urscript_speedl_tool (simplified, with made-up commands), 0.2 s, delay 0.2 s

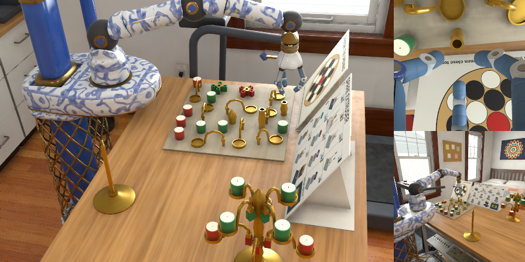R 267 925 1533, 0 100 0, 75 0 66, 42, tips 0 -29 147, 25 14 146, -25 14 146. Base. Camera 1050, -4 58 81, 100 6 0

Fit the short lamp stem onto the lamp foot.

speedl(in_tool([0.000, 0.000, 0.000, 0.00, 0.00, 0.00]), a=5)
rq_move(180)
set_thumb([0.000, 0.000, 0.000])
set_index([0.000, 0.000, 0.000])
set_middle([0.000, 0.000, 0.000])
set_base([0.000, 0.000, 0.00])
